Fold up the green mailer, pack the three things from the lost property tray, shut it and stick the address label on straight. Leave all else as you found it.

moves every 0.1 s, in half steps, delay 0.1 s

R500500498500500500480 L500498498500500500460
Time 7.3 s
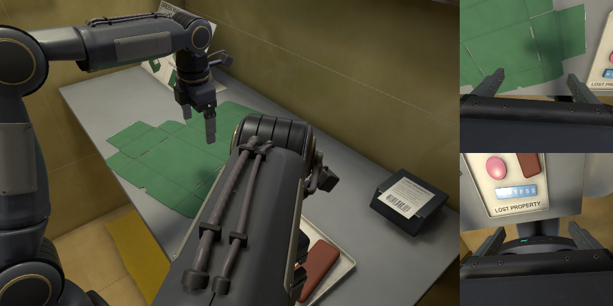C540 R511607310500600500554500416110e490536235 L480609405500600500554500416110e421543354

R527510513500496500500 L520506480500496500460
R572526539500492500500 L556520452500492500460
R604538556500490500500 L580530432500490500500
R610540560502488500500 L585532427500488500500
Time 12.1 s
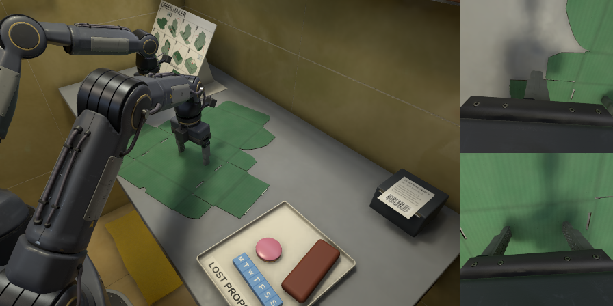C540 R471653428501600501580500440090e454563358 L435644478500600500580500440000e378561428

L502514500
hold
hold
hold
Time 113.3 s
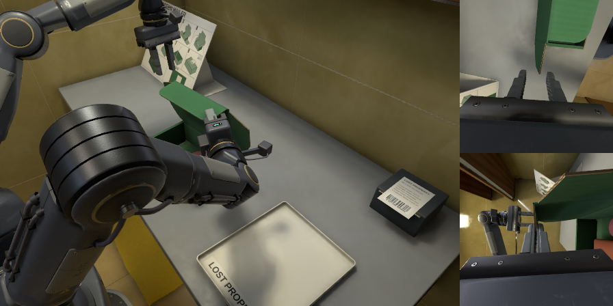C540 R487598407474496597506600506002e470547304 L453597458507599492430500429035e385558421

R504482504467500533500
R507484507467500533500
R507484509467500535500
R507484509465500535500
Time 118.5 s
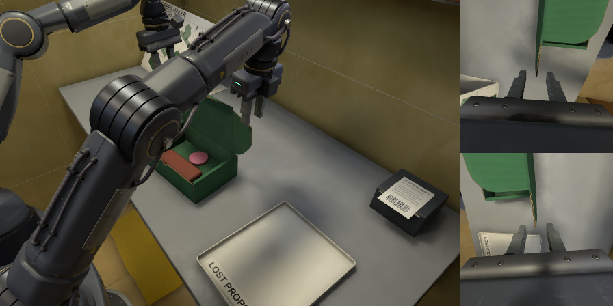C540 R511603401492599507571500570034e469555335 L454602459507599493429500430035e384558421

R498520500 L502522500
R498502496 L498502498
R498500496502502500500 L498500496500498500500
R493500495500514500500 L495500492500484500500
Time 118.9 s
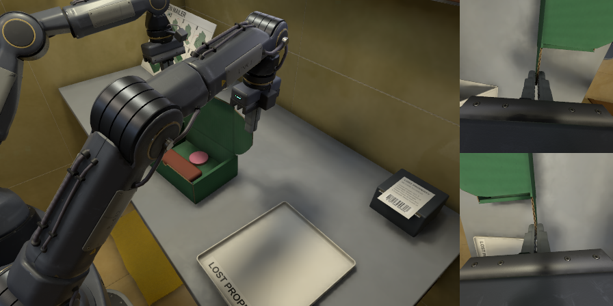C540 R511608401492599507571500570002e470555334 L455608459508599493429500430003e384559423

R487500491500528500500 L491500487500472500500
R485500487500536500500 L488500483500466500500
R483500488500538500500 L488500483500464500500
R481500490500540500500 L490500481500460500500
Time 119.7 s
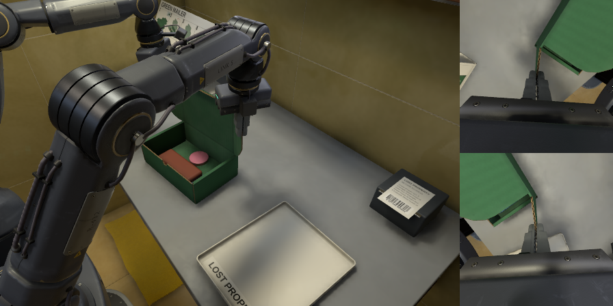C540 R505608398498599511597499524002e463547326 L451608453511599498474500403002e376551417

R476500496500546500500 L496500474500454502500
R476500496500546500500 L497500472498452502500
R476500498500548500500 L499500472498452502500
R474500501500548500500 L501500472500454500500
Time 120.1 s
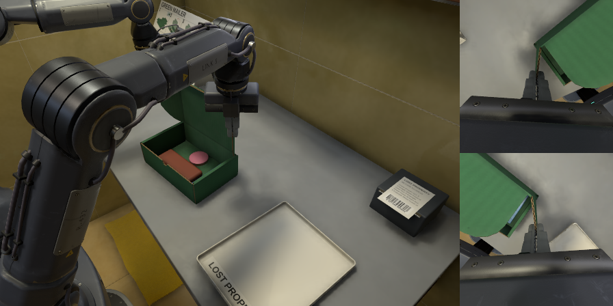C540 R500608397502599511599500490002e458544324 L450608448511599501510500400002e374547412

R474502501502546500500 L501502472502454498500
R474502502504548500500 L503502472502452498500
R474504502504546498500 L503504472502454496500
R474506502508544495500e469488495 L503506472503458494500
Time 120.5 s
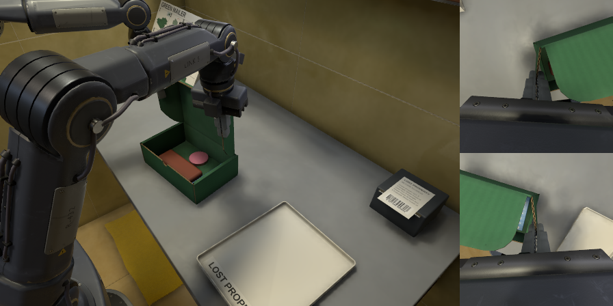C540 R495608398507599512590499456002e454542323 L451608443512599507543501410002e372544408

R474508501512544495500 L501508472505460489500
R474510501513542493500 L501510470507458487500
R476512498515540491500 L501512470509460485500
R475520488524526482500 L491522471518474476500
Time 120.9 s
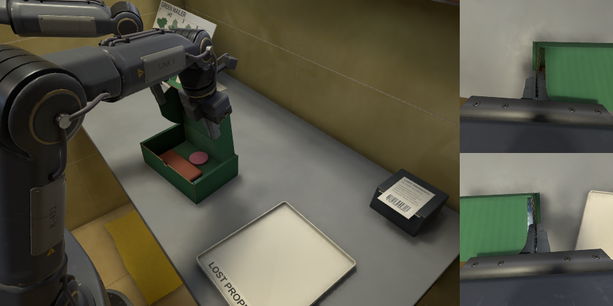C540 R489610399517597517572500430002e447539319 L451610437518597517569500428002e369541402

R472530479531512471500 L479532472529488469500
R473534472531500467500 L473536474531498471500
R479532474527494467500 L474534480532502473500
R484532479523492470500 L479534486530504477500
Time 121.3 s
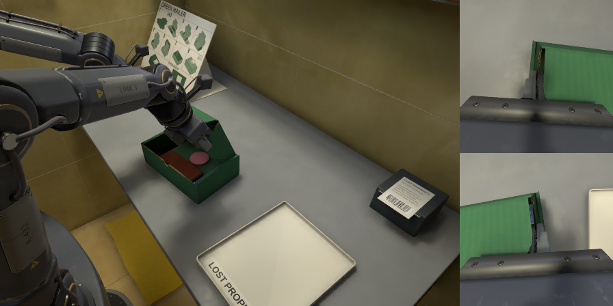C540 R485616395538585536567502425002e441535307 L448616432537585537573498432002e357537395

R486530481521494472500 L481532488526504477500
R491526487518496476500 L485528491522504482500
R493520489514498481500e458492518 L487524493519504486500
R495518490512498483500e451494529 L489522495517504488500e514496481
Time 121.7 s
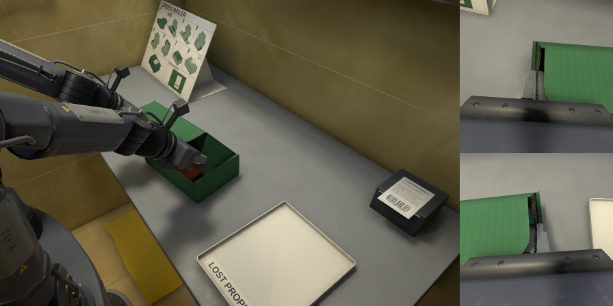C540 R482623391551570550571500429002e436534302 L445622430551570551570501429002e352535390

R493512495509498489500e464496522 L491514495509504493500e513498485
R496506496504498496500 L496506496504502498500
hold
hold
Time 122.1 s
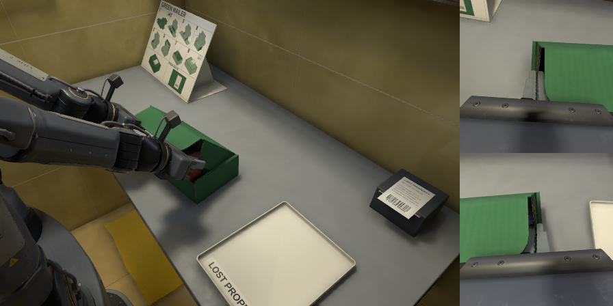C540 R481625390554564554572498430002e429533306 L443625429555564554569502428002e354534387

hold
hold
L498498498500500500500
hold
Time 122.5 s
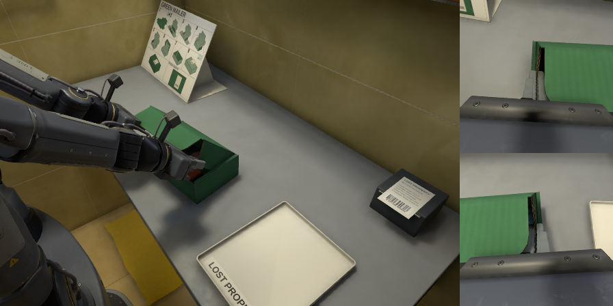C540 R481625390554564554572498430002e429533306 L443625429555564554569502428002e354535387

hold
hold
L500498498500502500518
hold
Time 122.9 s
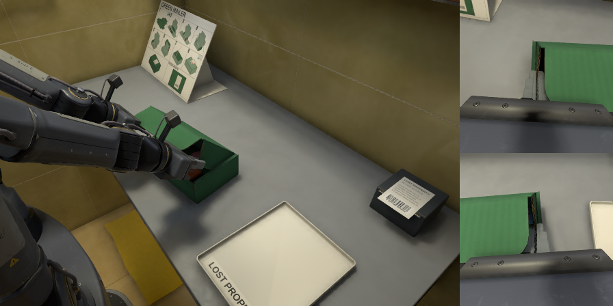C540 R481625390554564554572498431002e429533306 L443625429555564554569502428002e354534387

hold
hold
L496494498500500500530
L481478488502504502500
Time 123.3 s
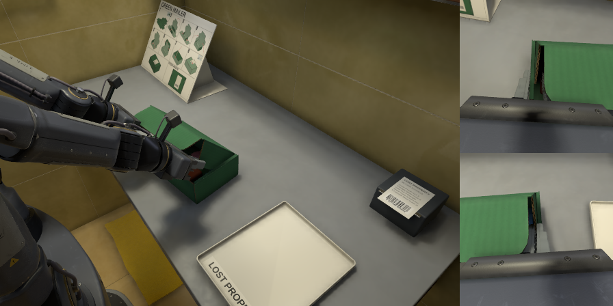C540 R481625391554565554572498431002e429533306 L443625429555564554569502428027e354535387

L464462477507510507500
L460462484516522517500
L468470499524534524500
L475478512529542529500
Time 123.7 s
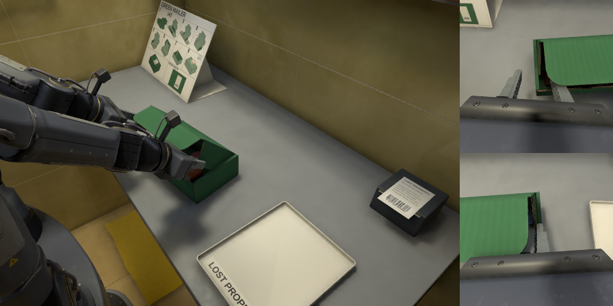C540 R481625390554565554572498430002e429533306 L437618426556564552560513421050e342535389

L477478516527542530530
L484476518513532529500
L490474517499520530500
L494474517491516529500
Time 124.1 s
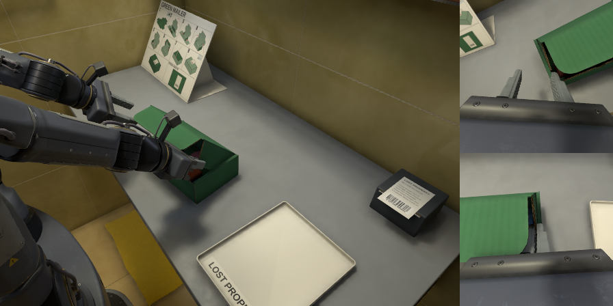C540 R481625390554565554572498430002e429533306 L433614430555569547533533412050e332537392

L494472521485518534500
L495464527480520542500
L497458526479522548500
L498456524477524548500
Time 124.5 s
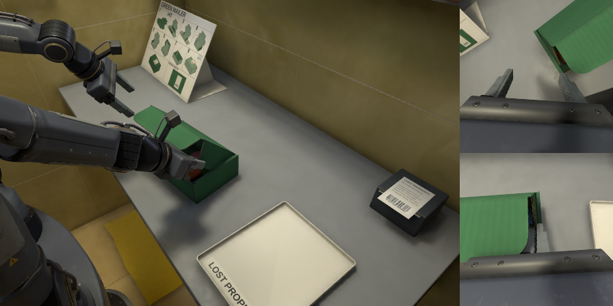C540 R481625390554565554572498430002e429533306 L432607435538587531512529405080e336537391

L504462516478526544516
L514474503479526536500
L530490481479530528500
L548502459476538524500
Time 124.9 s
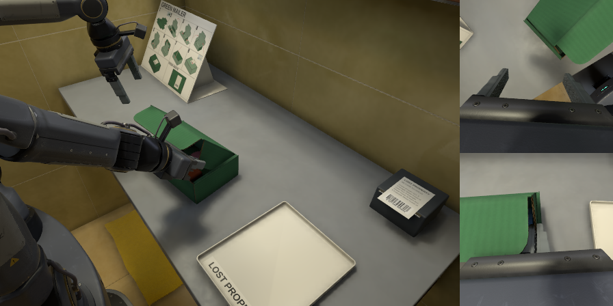C540 R481625390554565554572498430002e429533306 L434600438514598511487513402096e355536393

L563510446472542523500
L568512439470544523500
L570514437470546523500
L568514437472546523500e620560513
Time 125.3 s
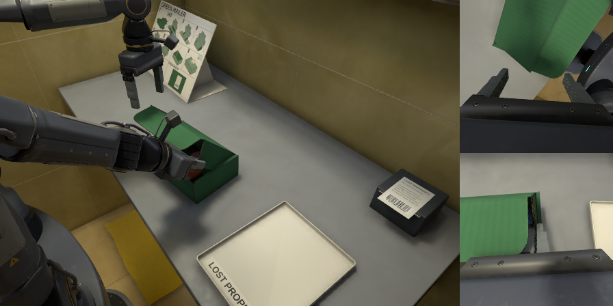C540 R481625390554565554572498431002e429533306 L447602426496599489457488411096e377541397

L563514444472544523500
L550516453476538520500
L531528469481526514500e567562524
L522546478487514509500
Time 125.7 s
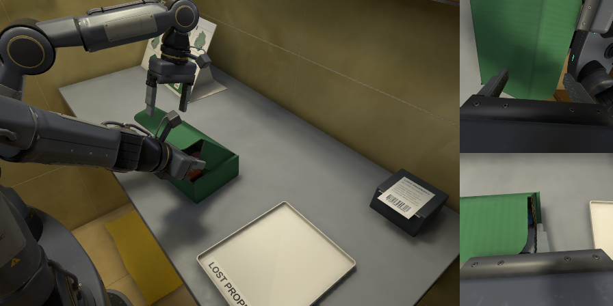C540 R481625390554565554572498430002e429533306 L460606415475593474436464432096e400555400

L511544491493504507500
L504522496
hold
L498498498
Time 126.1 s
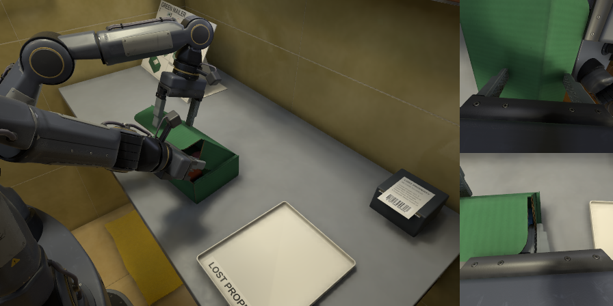C540 R481625390554565554572498430002e429533306 L462613414470591471435458436096e407562403

hold
R498496500502500500518
hold
hold
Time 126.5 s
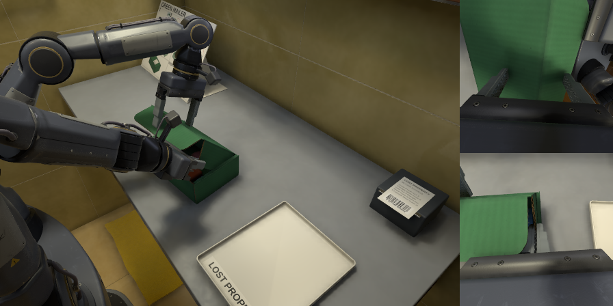C540 R481625390554565554572498430002e429533306 L462613413470591471436458436096e406562403

hold
hold
hold
hold
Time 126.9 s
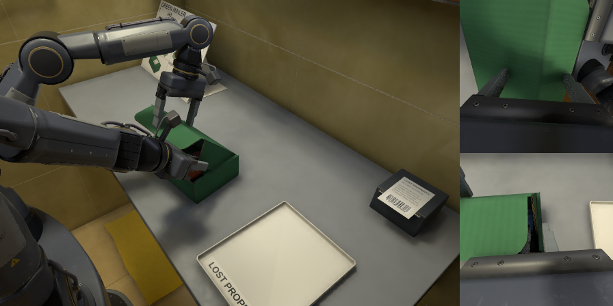C540 R481625391554564554572499430020e429533305 L462613414471591471436459436096e406562403

hold
R491486489498498498540
R479466470495494494500
R478458462489484489500
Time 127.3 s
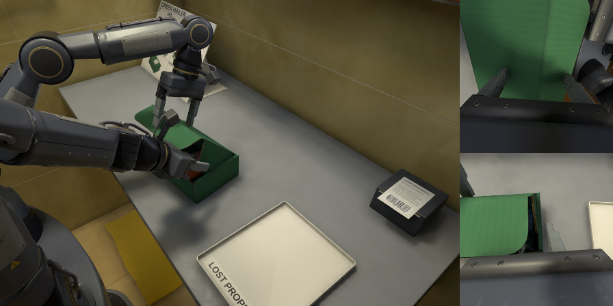C540 R480623389554564554572497431041e430533303 L462613414471591471435459436096e406562402

R495468466478470478500
R510476475469458471500
R516480478469454469500
R518480482469454469500
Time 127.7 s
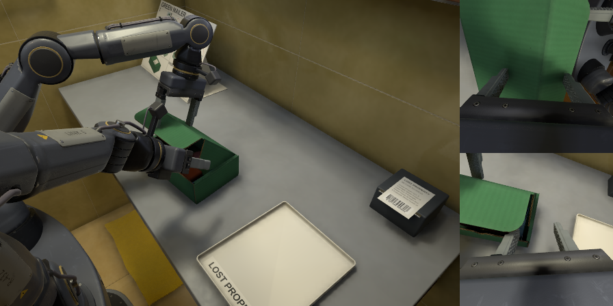C540 R480617383551565556584475453060e441537285 L462613414471591471435459436096e406562402

R521482486469454467500
R521486492472464481490
R524494498478486504500
R524496504482502522500
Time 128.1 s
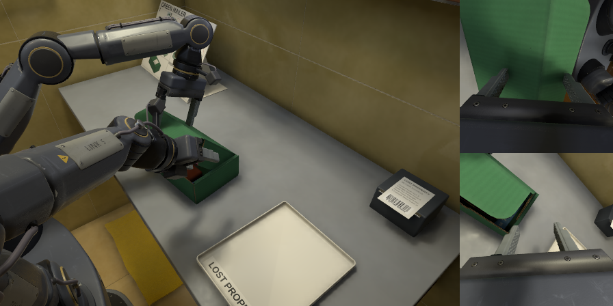C540 R485614380546569556588455484060e447540277 L462613413471591471436459436096e406562403

R523498510487510527500
R522500516491512529500
R520502518493514529500
R522504522491516533500
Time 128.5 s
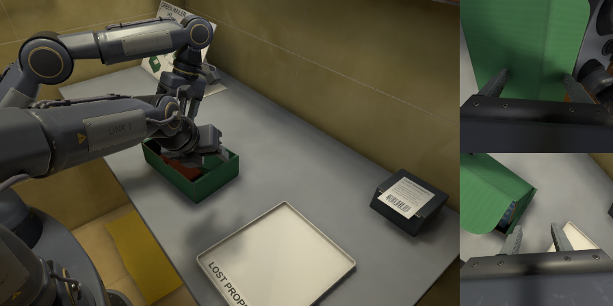C540 R491614383534582546594472481050e439536288 L462613413471591471436459436096e406562402

R527506528488520543500
R533506533487524551500
R534504537487526555500
R534504537485528556500
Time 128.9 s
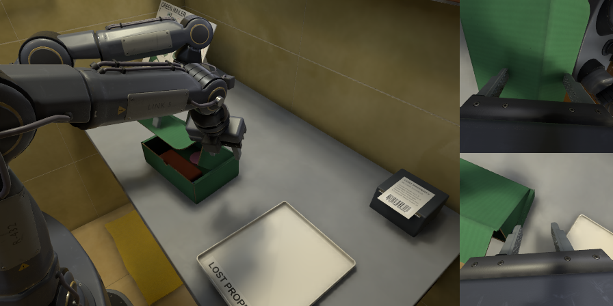C540 R498615389511593534594501467050e440535310 L462613413471591471435459436096e406562402

R528506538485526556500
R522508542489522549540
R517514553493512533500
R509524569496500517500
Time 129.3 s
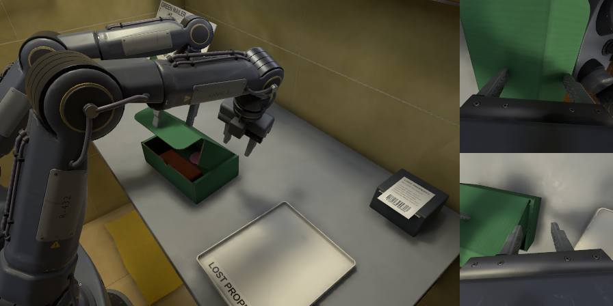C540 R504617398481595525581530450050e452545333 L462613414471591471436459436096e406562402

R495538589500490504500
R486550600504486498500
R483552594506484495500
R483556576506486495500
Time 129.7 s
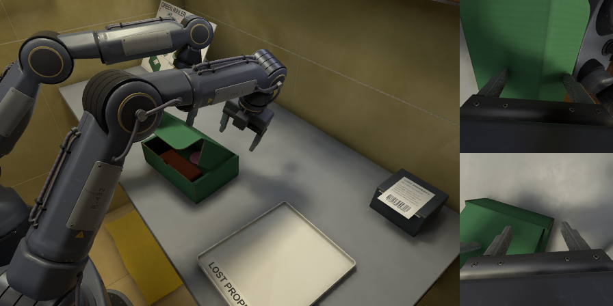C540 R503626417475594523584533456090e460558348 L462613414471591471436459436096e406562402

R479568556
R477574532502498498500
R474560502
R475540488
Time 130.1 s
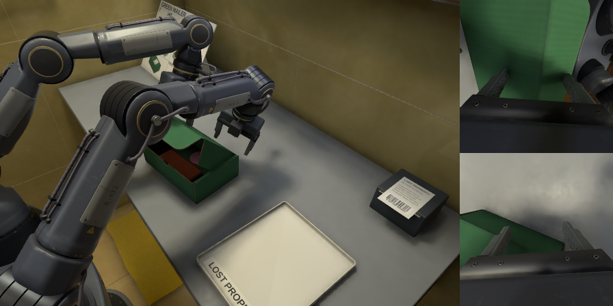C540 R499641427475594524586532461090e461567357 L462613414471591471435459436096e406562402

R485516489
R493504495
R498502496
hold
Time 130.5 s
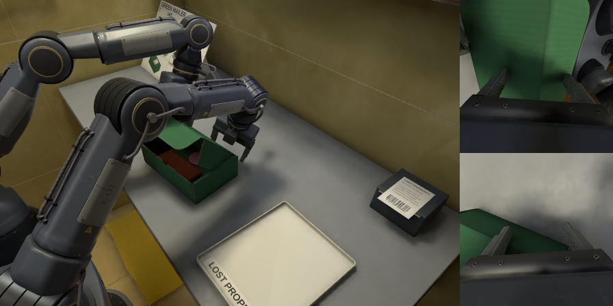C540 R496645426476594525586533461090e460565356 L462613413470591471436458436096e406562402

L498502498504500496495
L496510498515500485500
L496516496524500476490
L494516497526502473500
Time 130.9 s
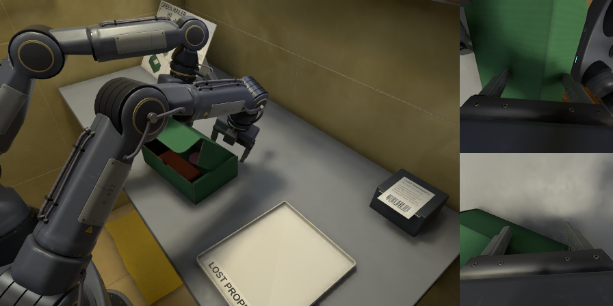C540 R496645426475594524586533461090e460565356 L462614414477595477433467433087e403558401

L498518498524500476492
L500518502524500476500
L502518504524500476492
L504516504524500476500
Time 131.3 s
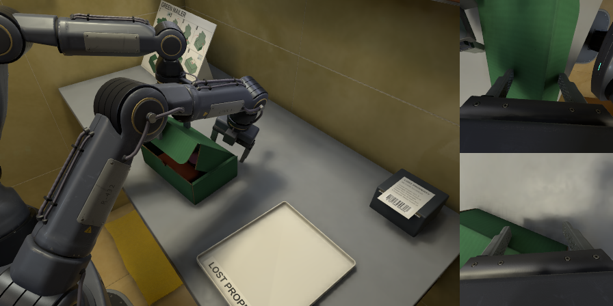C540 R496645425476594524586532461090e460565357 L462618413495600494429492430072e392548396

L505516506524500478492
L505514506522500478500
L504514504518500480500
L500518500517500484500
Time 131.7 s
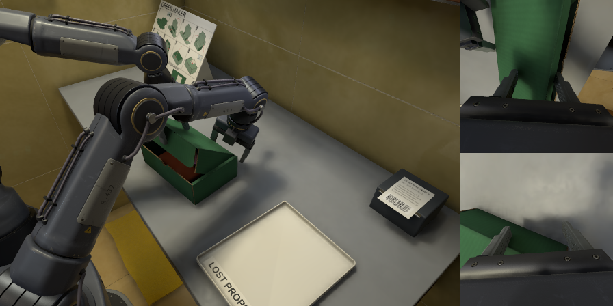C540 R496645425476594524586532461090e460565357 L463621414511599510430514430063e384543392

L496524496513500489500
L491524493507500493500
L491526493504500496500
L489526491502500498500
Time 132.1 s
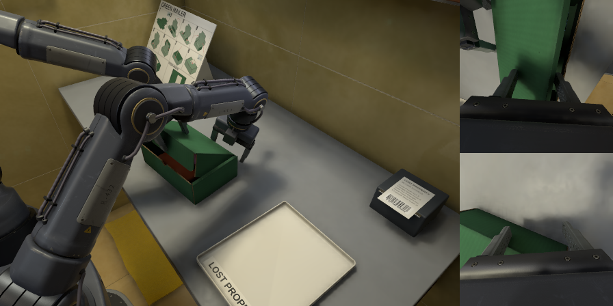C540 R496645425476594524586532461090e460565357 L462625413518597517431525432064e380540390

R500494502 L489524489498500502508
R511482509 L485518485489500513500
R517466508 L482512484482500520513
R516448496 L485510485482500518500
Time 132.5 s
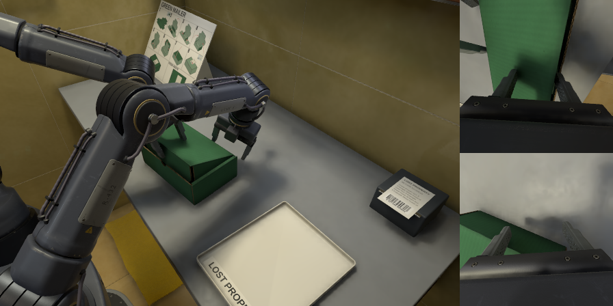C540 R498642427476594524586532461090e460566357 L460629411515598514430520431073e380540389

R506440483500500500470e495482488 L489508489485500515500
R501446468500504500500e488470479 L489508489487500513500
R493458448498508502500e485458465 L491508493489500511500
R488462421496514504500e479444448 L493510495489500511500
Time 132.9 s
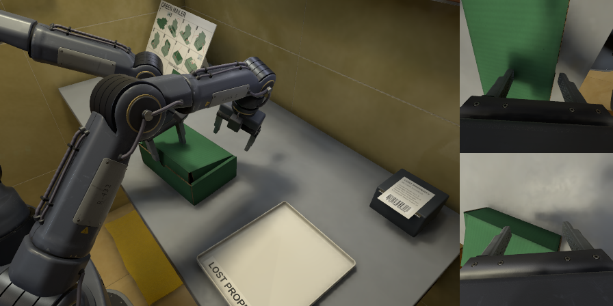C540 R500632422476594525585532459090e460562354 L458631410506600505429508430077e383542392

R483462403496518504500 L495508494489500511500
R482462395494518505500 L495508494489500511500
R485468411494514505500 L496508496489500511500
R491482453 L496508496489500513500
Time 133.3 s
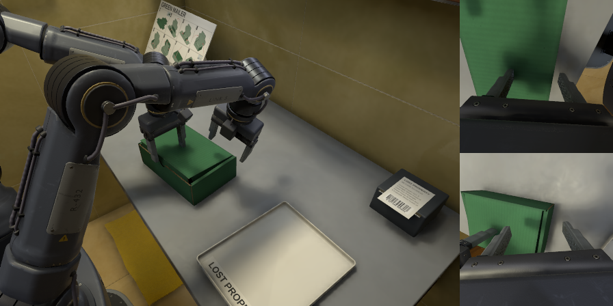C540 R496624402476594525579534448087e454549340 L458632409499600499429498430077e386544394

L498508498487500513500
R498500500 L498510498487500513500
L498508498489500509500
hold
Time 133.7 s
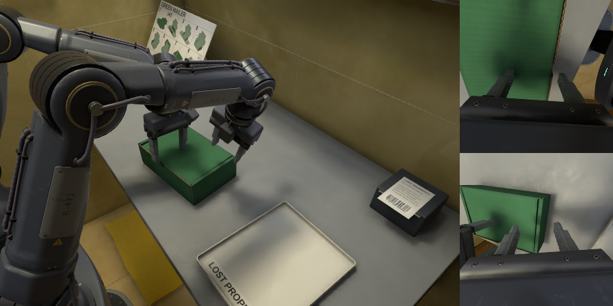C540 R496623399476594525577534447060e452546335 L458634409491599491429488431077e391548397

hold
hold
hold
hold
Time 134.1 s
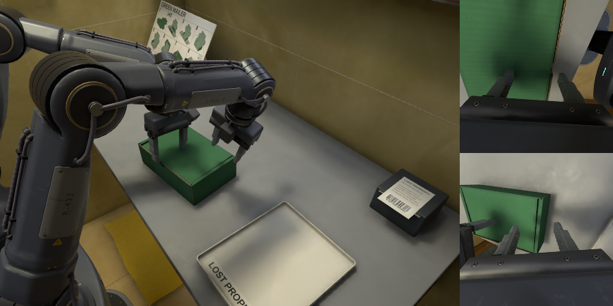C540 R496623399476594524577534447060e453546335 L458633409491599490429487431077e392548397

R500498500
L498506496496500504500
hold
hold
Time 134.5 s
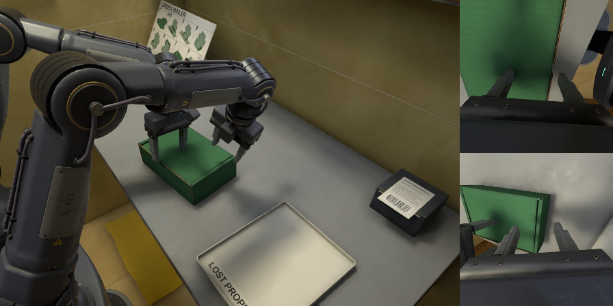C540 R496623399476594524577534447060e453546336 L458633409490599490429486431077e392548397

R535494489509518513466 L496462496498500502503
R574490477521536526500 L495426507498500502460
R595488467527544532500 L487428550504498496460
R594488471527542532500 L471460599509498489460
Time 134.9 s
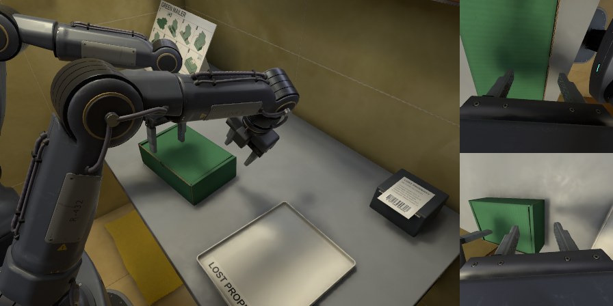C540 R506622396470588537563548439060e458548334 L457624411490599490429486431079e390547397

R590488473525542530500 L462478626513500487460e462492526
R592488473525542530500 L466482622515500487462
R594486471525542530500 L477488577
R594486471525542532500e560546480 L491494527
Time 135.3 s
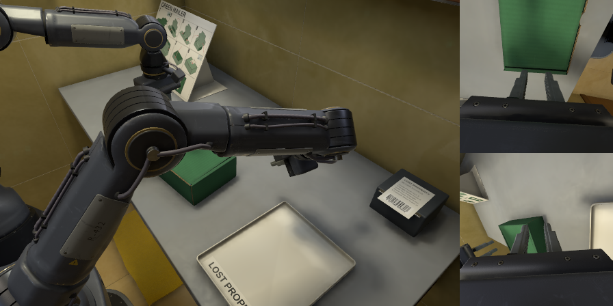C540 R526619390467571562530570435026e473555328 L451619435500600499429499429022e382545402

R594486471525542532500
R595486469525542530500
R595486469525542530500 L498500498
R596488471525542530500
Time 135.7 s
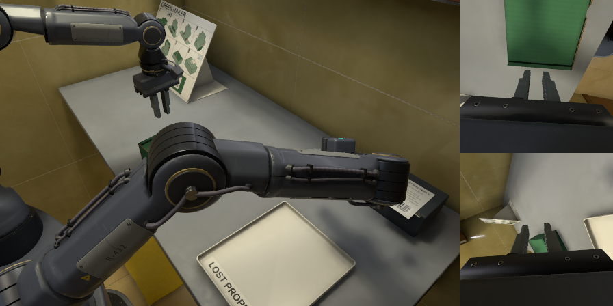C540 R547616384475551582493584446026e485565322 L451619437500600500429499429020e381545403

R599486468527544530500
R593486469525540528500 L498500500500500498500
R558490480516526519500
hold
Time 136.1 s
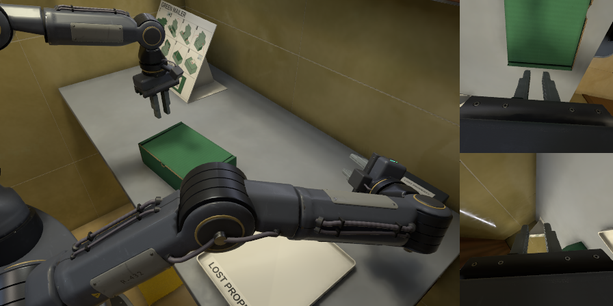C540 R567614377492532594462586467026e495575315 L451619437500600500429500429020e381545403

hold
hold
L498498498
hold
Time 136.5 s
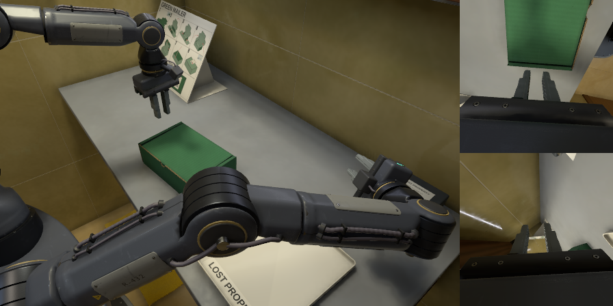C540 R568614377494531595460586469026e496577314 L451619437500600500429500429020e381545403

hold
R494498501
hold
hold
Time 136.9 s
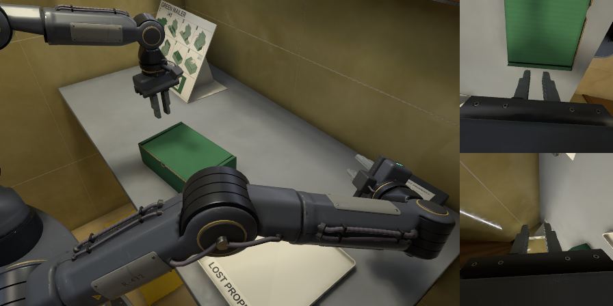C540 R568614377494531595460586469026e496577314 L451619436500600500429500429020e381545403

hold
B499496500
B498485500
B496471500
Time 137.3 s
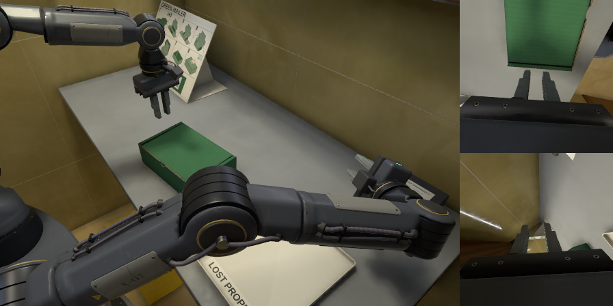C540 R568614377494531595460586469026e496576314 L451619436500600499429500429020e381545402

B494457500
B492447499
B491443499
R500498498 B492445499
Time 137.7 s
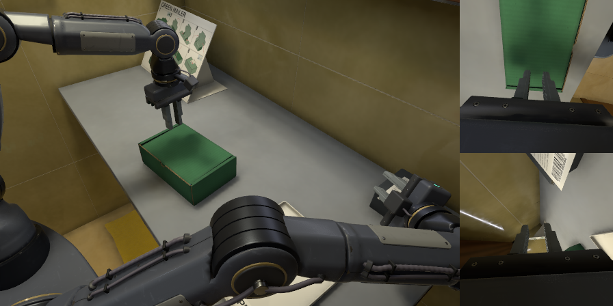C540 R580614361494531595460586469026e506576301 L463619420500600500429500429020e392545389

B493451500
B495463500
B497478500
hold
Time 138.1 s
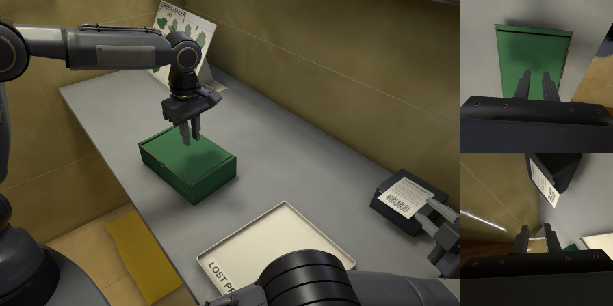C540 R592614345494531595460586470026e519576284 L475619405500600500429500429020e404545373

hold
hold
hold
hold
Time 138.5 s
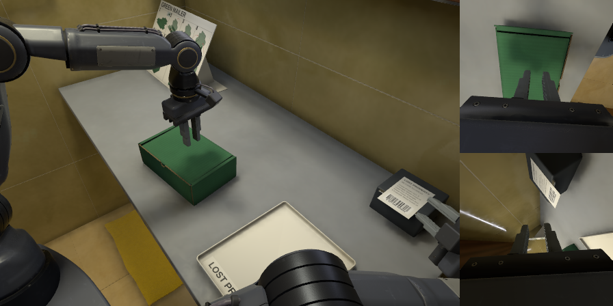C540 R592614346494531595460586469026e520576283 L475619405500600500429500429020e405545371

hold
hold
R492532523507500489500 L464500542
R486566544514500481500 L432500583
